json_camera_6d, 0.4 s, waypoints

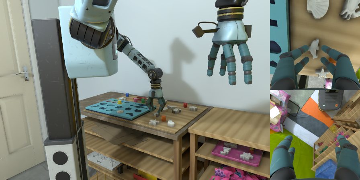R 240 -40 539, 4 97 22, -4 -22 97, 112, tips 19 -66 131, 19 66 131, -19 66 131, -19 -66 131. L 129 120 1254, 4 97 22, 88 7 -47, 31, tips 19 24 131, 19 -24 131, -19 -24 131, -19 24 131. Base. Camera 452, -4 -97 -22
{"right": {"position": [0.240, -0.040, 0.539], "rotation": [-0.998, 0.053, -0.033, -0.044, -0.218, 0.975], "gripper": 0.112, "thumb": [0.019, -0.066, 0.131], "index": [0.019, 0.066, 0.131], "middle": [-0.019, 0.066, 0.131], "ring": [-0.019, -0.066, 0.131]}, "left": {"position": [0.129, 0.120, 1.254], "rotation": [0.476, -0.214, 0.853, 0.879, 0.067, -0.473], "gripper": 0.031, "thumb": [0.019, 0.024, 0.131], "index": [0.019, -0.024, 0.131], "middle": [-0.019, -0.024, 0.131], "ring": [-0.019, 0.024, 0.131]}, "base": [0.000, 0.000, 0.000]}

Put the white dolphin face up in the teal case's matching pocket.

{"right": {"position": [0.240, -0.039, 0.539], "rotation": [-0.998, 0.053, -0.033, -0.044, -0.217, 0.975], "gripper": 0.112, "thumb": [0.019, -0.066, 0.131], "index": [0.019, 0.066, 0.131], "middle": [-0.019, 0.066, 0.131], "ring": [-0.019, -0.066, 0.131]}, "left": {"position": [0.129, 0.140, 1.259], "rotation": [0.475, -0.215, 0.853, 0.879, 0.067, -0.472], "gripper": 0.021, "thumb": [0.019, 0.019, 0.131], "index": [0.019, -0.019, 0.131], "middle": [-0.019, -0.020, 0.131], "ring": [-0.019, 0.020, 0.131]}, "base": [0.000, 0.000, 0.000]}
